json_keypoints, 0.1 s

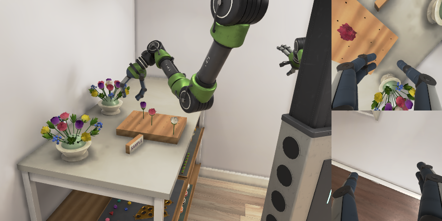R 536 -381 1162, 94 -25 -22, 29 31 90, 126, tips 0 -75 146, 12 74 147, -12 74 147. L 564 430 1023, 0 23 -97, 1 97 23, 45, tips 0 32 146, 12 -31 147, -12 -30 146. Base. Camera -648 676 1471, 87 -30 -39, -31 -95 3
{"right": {"points": [423.4, -350.3, 1188.3, 515.1, -403.3, 1096.0, 557.9, -358.0, 1228.2], "thumb": [0.0, -74.9, 145.6], "index": [11.5, 73.7, 146.7], "middle": [-11.5, 73.7, 146.7]}, "left": {"points": [565.0, 402.6, 1140.1, 564.9, 461.8, 1030.7, 564.0, 398.1, 1015.9], "thumb": [0.0, 31.8, 145.7], "index": [11.5, -31.0, 146.7], "middle": [-11.5, -30.4, 146.3]}, "base": [0.0, 0.0, 0.000]}

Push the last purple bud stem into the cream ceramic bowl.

{"right": {"points": [423.4, -350.5, 1188.3, 515.2, -403.4, 1096.0, 557.9, -358.1, 1228.2], "index": [11.5, 73.6, 146.8], "middle": [-11.5, 73.6, 146.8]}, "left": {"points": [572.7, 362.6, 1127.8, 583.2, 417.7, 1016.8, 580.5, 353.8, 1004.0], "thumb": [0.0, 32.3, 145.6], "index": [11.5, -30.7, 146.7], "middle": [-11.5, -30.5, 146.2]}, "base": [0.0, 0.1, 0.000]}
